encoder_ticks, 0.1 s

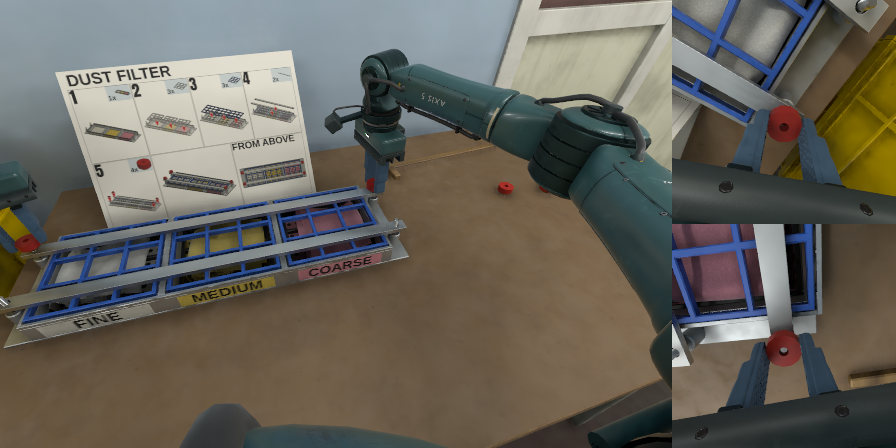R joints 84 31 -81 57 -97 92 -70, 603 -259 74, -1 0 -100, 100 10 -1, 30. L joints 89 34 -91 44 -89 88 -152, 617 351 77, 0 0 -100, -31 95 0, 29. Torso joints 267. Base. Head -17 43. Camera 108 -25 460, 70 -22 -68, -29 -96 0
3002,2397,1122,2695,939,3095,1252,30,3057,2431,1012,2544,1033,3050,319,29,267,0,0,2048,1853,2536

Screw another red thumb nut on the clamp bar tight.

3002,2398,1122,2697,938,3095,1252,15,3058,2435,1013,2551,1033,3050,323,40,267,0,0,2048,1853,2536
